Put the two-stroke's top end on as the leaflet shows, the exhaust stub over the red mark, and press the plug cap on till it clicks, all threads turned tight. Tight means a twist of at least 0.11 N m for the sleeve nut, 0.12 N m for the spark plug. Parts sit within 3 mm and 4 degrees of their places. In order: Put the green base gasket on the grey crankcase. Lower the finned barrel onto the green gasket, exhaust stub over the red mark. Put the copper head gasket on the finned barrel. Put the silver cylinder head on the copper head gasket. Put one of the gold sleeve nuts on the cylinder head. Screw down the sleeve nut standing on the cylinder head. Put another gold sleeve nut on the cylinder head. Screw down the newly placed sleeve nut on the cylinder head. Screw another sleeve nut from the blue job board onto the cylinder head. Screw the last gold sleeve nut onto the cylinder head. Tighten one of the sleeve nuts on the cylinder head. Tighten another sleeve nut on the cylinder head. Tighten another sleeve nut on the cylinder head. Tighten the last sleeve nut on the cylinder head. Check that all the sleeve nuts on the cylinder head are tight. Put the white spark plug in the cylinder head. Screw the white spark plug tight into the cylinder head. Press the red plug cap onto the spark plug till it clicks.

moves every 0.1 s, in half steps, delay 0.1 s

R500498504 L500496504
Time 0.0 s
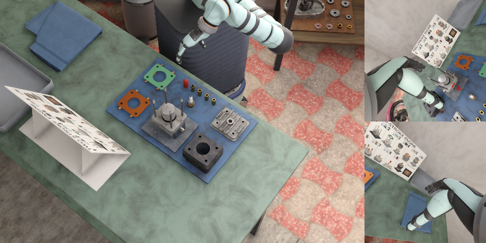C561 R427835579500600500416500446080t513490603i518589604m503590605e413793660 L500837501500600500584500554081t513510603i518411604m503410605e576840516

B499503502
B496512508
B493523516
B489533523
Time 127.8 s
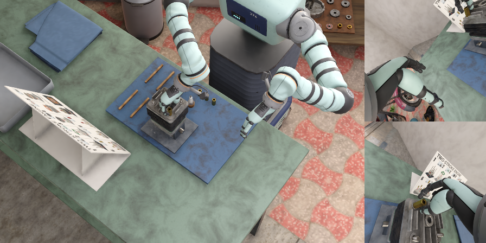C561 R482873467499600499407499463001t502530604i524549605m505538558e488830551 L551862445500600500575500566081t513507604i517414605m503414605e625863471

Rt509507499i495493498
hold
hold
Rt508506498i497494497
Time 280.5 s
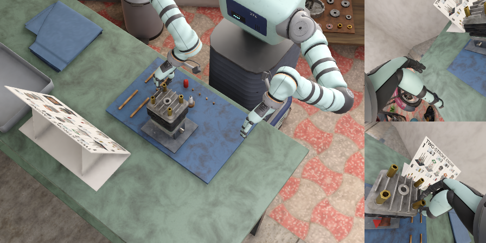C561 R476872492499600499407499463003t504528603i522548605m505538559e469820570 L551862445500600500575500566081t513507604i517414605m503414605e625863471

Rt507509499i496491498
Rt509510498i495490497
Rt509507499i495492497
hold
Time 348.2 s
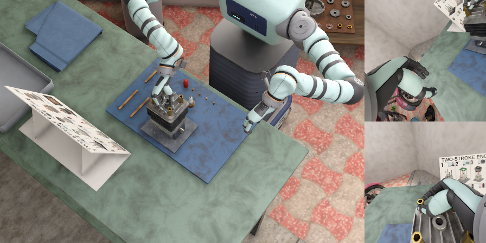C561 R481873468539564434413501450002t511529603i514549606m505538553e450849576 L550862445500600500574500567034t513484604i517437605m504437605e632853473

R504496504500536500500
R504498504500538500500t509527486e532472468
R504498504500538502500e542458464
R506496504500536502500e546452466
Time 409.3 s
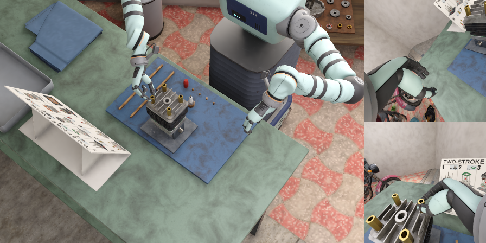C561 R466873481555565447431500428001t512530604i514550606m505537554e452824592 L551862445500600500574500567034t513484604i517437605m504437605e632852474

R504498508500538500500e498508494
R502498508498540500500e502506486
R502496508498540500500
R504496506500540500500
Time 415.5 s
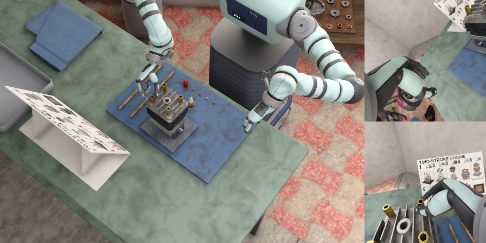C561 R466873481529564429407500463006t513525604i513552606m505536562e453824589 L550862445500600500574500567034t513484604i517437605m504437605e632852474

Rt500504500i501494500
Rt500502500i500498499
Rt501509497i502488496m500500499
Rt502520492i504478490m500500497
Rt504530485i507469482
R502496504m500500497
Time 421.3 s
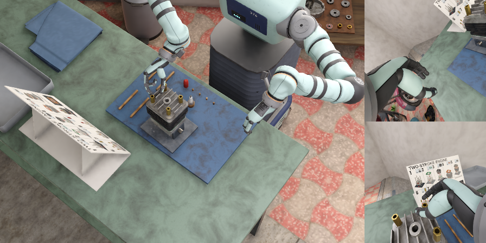C561 R471865482511565424401500486013t512521604i513558605m506536562e461816583 L551862445500600500574500567034t513484604i517437605m504437605e632852474

R546498500500464500500
R546498502500464500500
R546498502500464500500
R542502500500464500500
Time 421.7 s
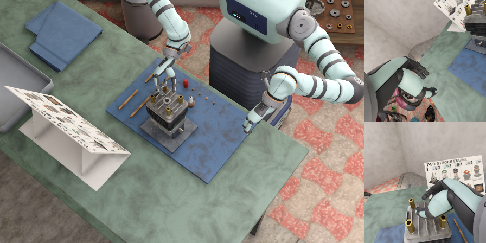C561 R483865481533564431410500457013t512521604i513558605m506536562e457819586 L550862445500600500574500567034t513484604i517437605m504437605e632852474

R534508500498466500500
R520516502498470500500
R506524502500476498500
R500526502500484498500
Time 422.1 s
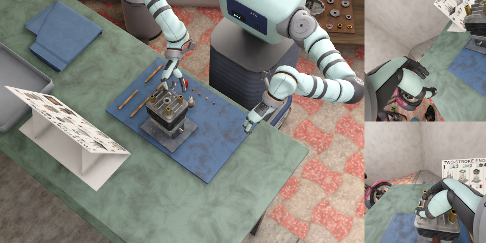C561 R490867481547564440422499438013t512521604i513558605m506536562e455823587 L551862445500600500574500567034t513484604i517437605m504437605e632852474

R498524504
R500514504500498500500
hold
hold
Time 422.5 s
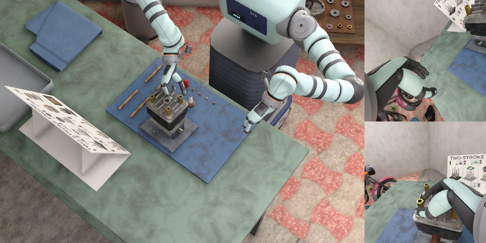C561 R490873481552564444427500432013t512521604i513558605m506536562e452827586 L550862445500600500574500567034t513484604i517437605m504437605e632852474

R500498502
Ri500499500
Rt500504500i500495500
hold
R502496502t500504500i500494500
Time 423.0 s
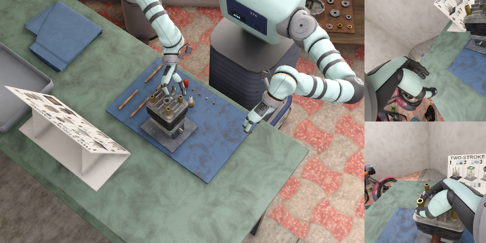C561 R490873481552564444427500432010t512522604i513555606m506536562e452827586 L550862445500600500574500567034t513484604i517437605m504437605e632852474

Rt500504500i500494500
Ri501494500
R500498502t500504500i500499499
Rt500504500i500500499
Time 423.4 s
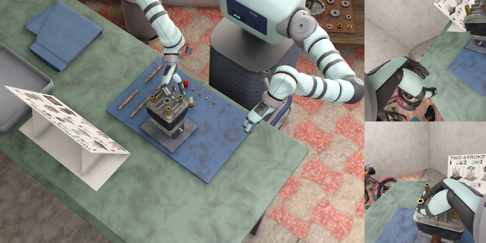C561 R490873481552564444427500432004t513527605i513551606m506536562e453827586 L550862445500600500574500567034t513484604i517437605m504437605e632852474

Rt501507498i502490497
Rt502518493i504478492m500500498
Rt503527487i506469484m500500497
Rt504529485i507469482
Ri507469482m500500497
Rm500500497
hold
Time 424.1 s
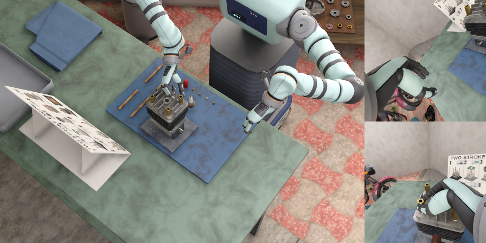C561 R490873481552564444426500432001t513529604i513548605m506536559e453827586 L550862445500600500574500567034t513484604i517437605m504437605e632852474

Rm500500497
hold
hold
R502496504m500500498
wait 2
R504496504500516500500m500501499e510492488
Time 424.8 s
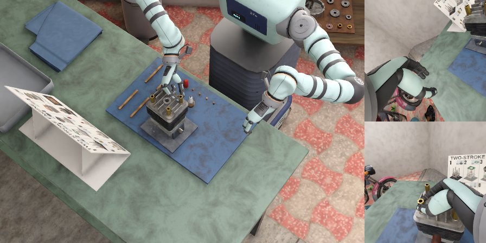C561 R490873481552564444426500432001t513529604i513549605m506537554e453827586 L550862445500600500574500567034t513484604i517437605m504437605e632852474

R506496506500530500500
R506496506500534500500
R506498506500536500500
R506498506500536500500
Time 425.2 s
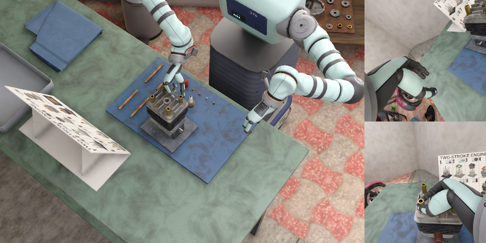C561 R490873481539564434414500449001t512529603i513549606m506537553e456824583 L550862445500600500574500567034t513484604i517437605m504437605e632852474

R506498506500536500500
R506496506500538502500
R506496504500538502500
R506498504500536500500
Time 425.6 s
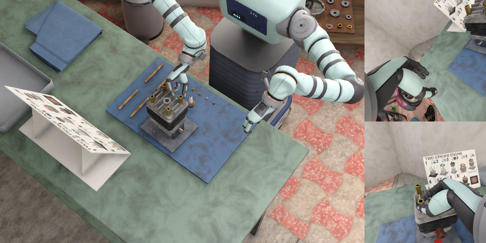C561 R491873481516564425402499479001t512529603i513549606m506537553e466819574 L550862445500600500574500567034t513484604i517437605m504437605e632852474

R506498504500536500500
R506496504500536500500
R506496504500536500500
R506496504500536500500
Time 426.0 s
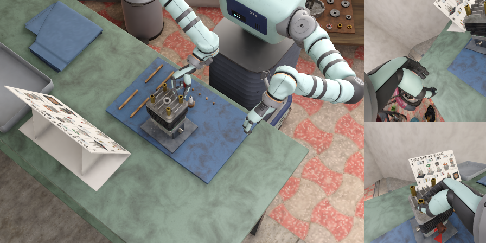C561 R491873481498564423400500502001t512529603i513549606m506537553e473817568 L550862445500600500574500567034t513484604i517437605m504437605e632852474

R506496504500536500500
R506496502500538500500
R506498502500538500500
R506496502500536500500
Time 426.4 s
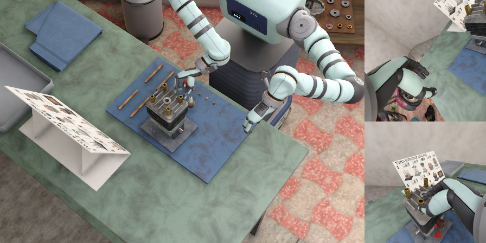C561 R491873481474564428406500533001t512529603i513549606m506537553e487816560 L550862445500600500574500567034t513484604i517437605m504437605e632852474

R504496502500536500500
R504498502500536500500
R504496502500534500500t507528486m500500499
R504496502500528500500
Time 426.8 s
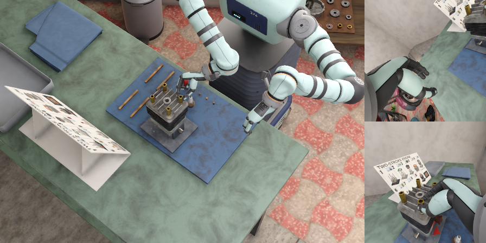C561 R491873481458564436416500555001t512529603i513549606m506538553e495818555 L551862445500600500574500567034t513484604i517437605m504437605e632852474

R504496504500516500500
R502496504
hold
hold
Rt503515495i503483493
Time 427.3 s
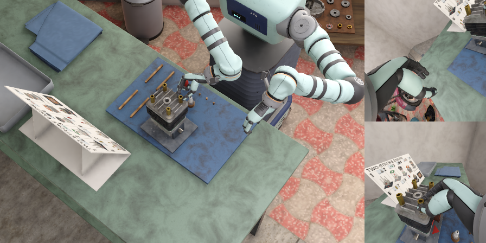C561 R492873481452564441422499563001t513529604i513549606m506538553e501820553 L550862445500600500574500567034t513484604i517437605m504437605e632852474

Rt499500500i500499500
Rt500499500i500501500
Rt500499500i500501500
Rt501498499i500501499
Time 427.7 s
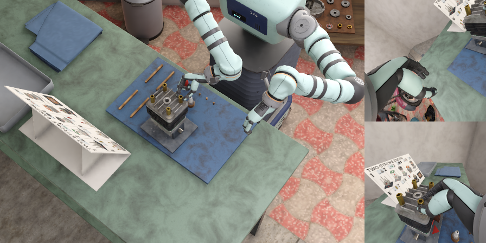C561 R492873481452564441422499563005t512527604i513551606m506537553e501820553 L550862445500600500574500567034t513484604i517437605m504437605e632852474

Ri500502499
Rt500493500i499507499m500499504
Rt500495501i500507499m500499503
Ri500504500m499499506
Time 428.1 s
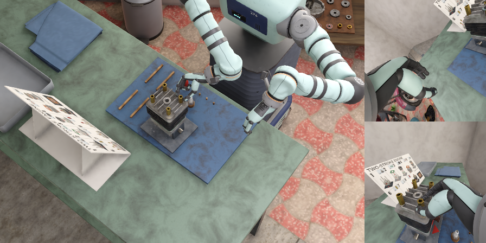C561 R492873481452564441422500563010t513523603i513556605m506537554e501820553 L550862445500600500574500567034t513484604i517437605m504437605e632852474

Rm499500505
Rm500500505
Ri500499500m500501504
Rm500500502
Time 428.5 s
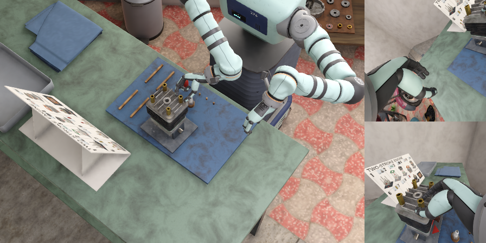C561 R492873481452564441422500563014t513521604i513559605m505536560e501820553 L550862445500600500574500567034t513484604i517437605m504437605e632852474

Rm500500501
Rm500500501
hold
R500498504500496500500
R498498504500490500500
R496496504498484500500
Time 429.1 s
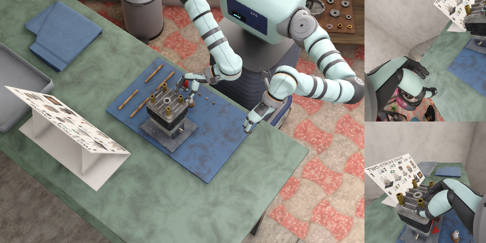C561 R492873481453565440421499561013t513521604i513558605m505536562e500819553 L550862445500600500574500567034t513484604i517437605m504437605e632852474

R496496504498476500500
R498496506500470500500
R498496506500468500500
R496496504500466500500
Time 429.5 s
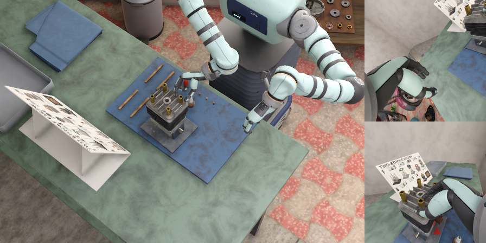C561 R492873481464564432412500547013t513521604i513558605m505536562e494817556 L550862445500600500574500567034t513484604i517437605m504437605e632852474

R494496504500464500500
R496496504500464500500
R496498504500464498500
R496498504500464498500
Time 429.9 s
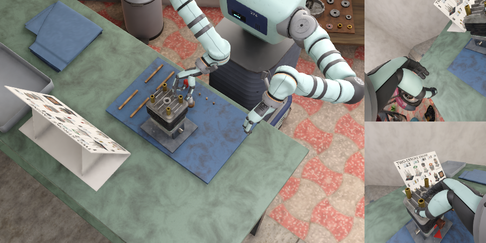C561 R492873481483564425402499522013t513521604i513558605m505536562e484815562 L550862445500600500574500567034t513484604i517437605m504437605e632852474

R494496504500464500500
R494496502500464500500
R496496502500464500500
R496496502498464500500
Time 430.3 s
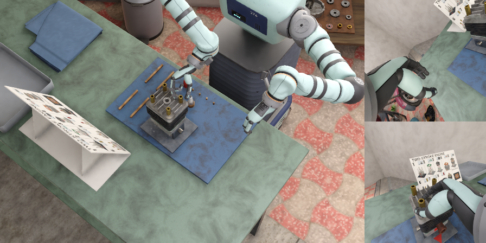C561 R491873481505565424400500494013t513521604i513558605m505536562e472816569 L550862445500600500574500567034t513484604i517437605m504437605e632852474

R496496502498464500500
R496498502500464498500
R494496502500464498500
R494496502500464500500
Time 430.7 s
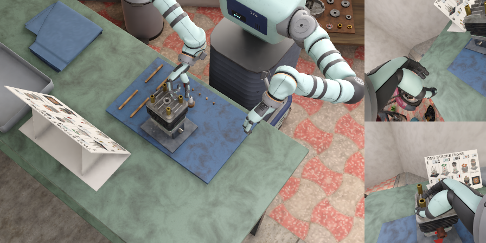C561 R491873480526564428406500467013t513521604i513558605m505536562e462820577 L550862445500600500574500567034t513484604i517437605m504437605e632852474

R496496502500464500500
R496496500500462500500
R496498500498462498500
R496498500498464498500
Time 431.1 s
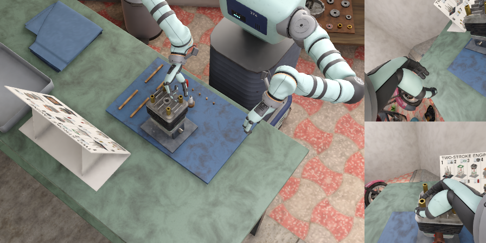C561 R491873480547565440421500438013t513521604i513558605m505536562e453826585 L550862445500600500574500567034t513484604i517437605m504437605e632852474

R496498502500464500500
R498496502500466500500
R500496500500468500500
R498496500500470500500e514484490
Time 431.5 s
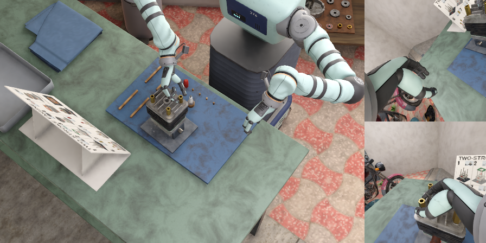C561 R491873480561564455440500420013t513521604i513558605m505536562e453825586 L550862445500600500574500567034t513484604i517437605m504437605e632852474

R498496498500472500500
R500496498500472500500
R500498502500468498500
R498498504500466498500
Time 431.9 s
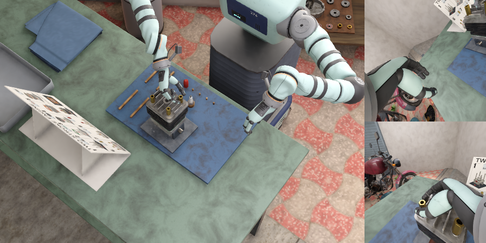C561 R491872480569565467457500410013t513521604i513558605m505536562e451831585 L551862445500600500574500567034t513484604i517437605m504437605e632852474

R500496502498468500500
R502496502498472500500
R502498502498480500500
R502498502498486500500
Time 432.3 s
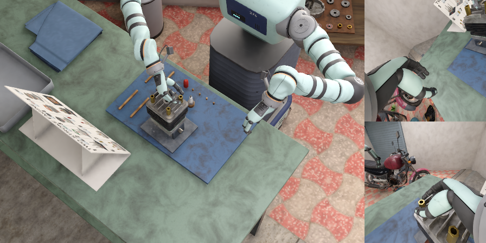C561 R490872480575564484479501402013t513521604i513558605m505536562e447845582 L550862445500600500574500567034t513484604i517437605m504437605e632852474

R502498502500490500500
hold
hold
R500496504
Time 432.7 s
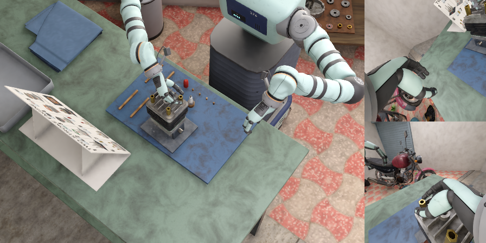C561 R491873480576564490486501401013t513521604i513558605m505536562e448848581 L550862445500600500574500567034t513484604i517437605m504437605e632852474

R498496504t500504500i500495500
hold
R496498504t500504500i500495500
R496498506t500504500i500495500
Rt500504500i500495500
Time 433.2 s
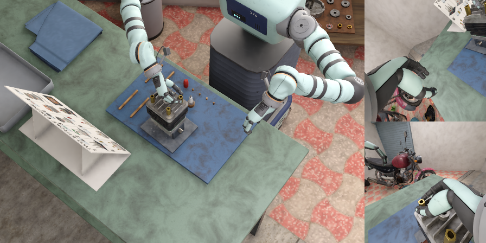C561 R490873480576564490486501401008t513525604i513554605m505536562e448848581 L550862445500600500574500567034t513484604i517437605m504437605e632852474

Rt500504500
Rt500504500i500500499
Rt500505499i501492498
Rt502516494i504481493m500500498
Rt503526487i506471485m500500497
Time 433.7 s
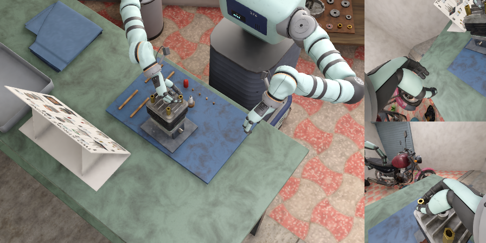C561 R490873480576564490486501401003t513528605i513552605m505537563e447848581 L550862445500600500574500567034t513484604i517437605m504437605e632852474

Rt504529485i505469482
Ri503469482m500500497
hold
Ri506469483m500500497
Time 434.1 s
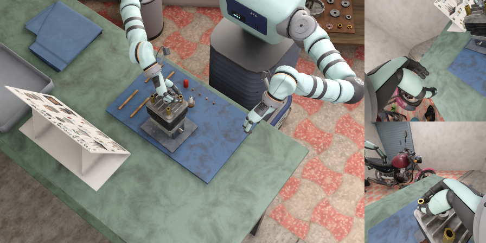C561 R490873480576564490486501401001t512530604i514550605m505537558e447848581 L551862445500600500574500567034t513484604i517437605m504437605e632852474

R500496504500502500500
R500498504500516500500
R500498506500530500500t506528485m500500497
R502498508500536500500
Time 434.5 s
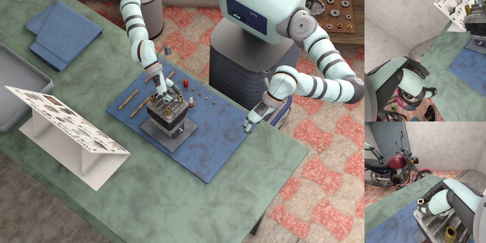C561 R490873480574564481475501403001t512529604i513549606m505537556e447844584 L550862445500600500574500567034t513484604i517437605m504437605e632852474

R502498508500536500500e516424516 Le496502498
R502498508500532500500
R502498506500530502500t505529485i506470483m500501498e548404496
R502498508502528500500
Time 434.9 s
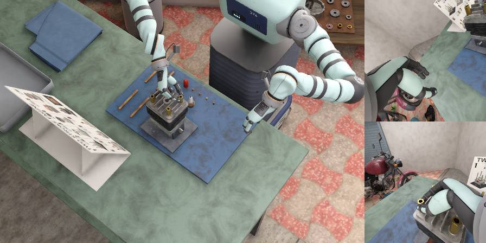C561 R490873480568564464454500411001t513529604i513549605m505537554e450831586 L550862445500600500574500567034t513484604i517437605m504437605e632852474

R502498508502526498500e530456496
R504498508500526498500e500500500
R502498508500530500500
R502498508500534500500
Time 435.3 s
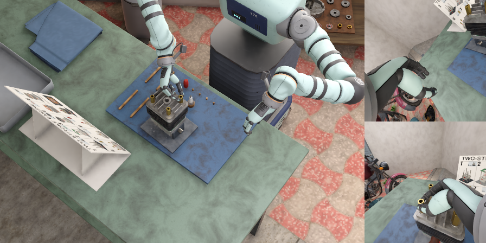C561 R490873481558564450435500424001t512529604i514549606m505538552e456821587 L550862445500600500574500567034t513484604i517437605m504437605e632852474

R504496508500538500500
R504496508500538500500
R504496506500538498500
R504498506500538498500e530482470
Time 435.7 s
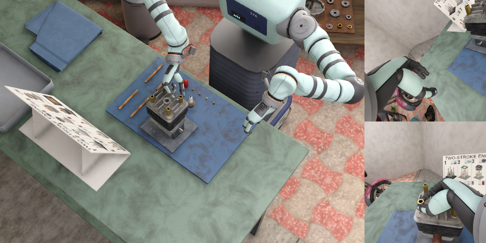C561 R490873481544564438419500442001t512530604i514549606m505538552e457821585 L550862445500600500574500567034t513484604i517437605m504437605e632852474

R504498508500538500500
R506496506500536500500
R504496506500536500500
R504496506500538500500t507529486e548482464
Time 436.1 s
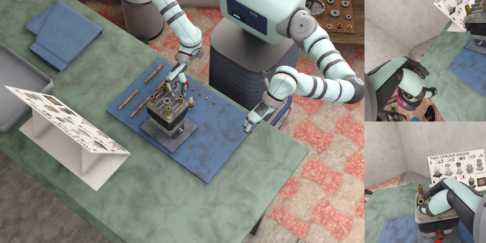C561 R491873481523564427405500470001t512529604i514549606m505538552e466815577 L550862445500600500574500567034t513484604i517437605m504437605e632852474

R504498506500528498500
R502498506500514500500
R500496504
hold
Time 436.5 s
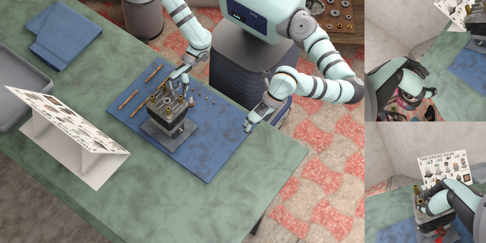C561 R491873481513564424402500482001t513529604i514549606m505538552e471813574 L550862445500600500574500567034t513484604i517437605m504437605e632852474

hold
R502496504500508498500
R504496504500524498500
R504496504500532500500
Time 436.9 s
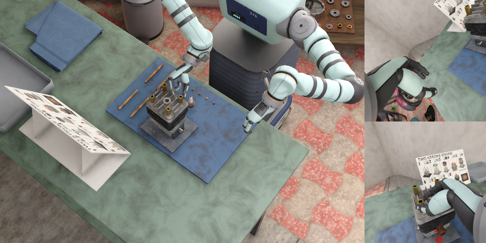C561 R491873481507564423400501491001t512529604i514549606m505538552e475813571 L550862445500600500574500567034t513484604i517437605m504437605e632852474

R504496504500534500500
R504496504500536500500
R504496504500536500500t508529485i506470483
R504496504500534500500
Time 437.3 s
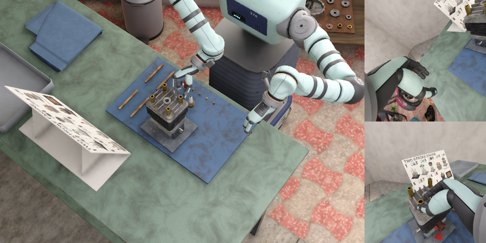C561 R491873481487564424402500518001t512529604i514549606m505538552e485812565 L551862445500600500574500567034t513484604i517437605m504437605e632852474

R504496502500534500500
R504496502500534500500
R504496502500534500500
R502496502500536500500
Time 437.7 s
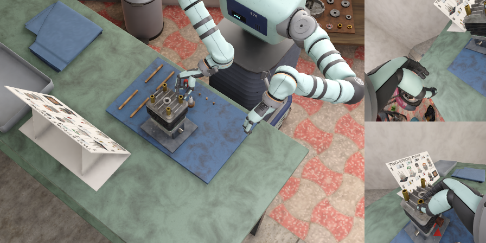C561 R491873481470564429408500540001t512529604i514549606m505538552e493813560 L550862445500600500574500567034t513484604i517437605m504437605e632852474

R502496502500536500500
R502496504500526500500
hold
hold
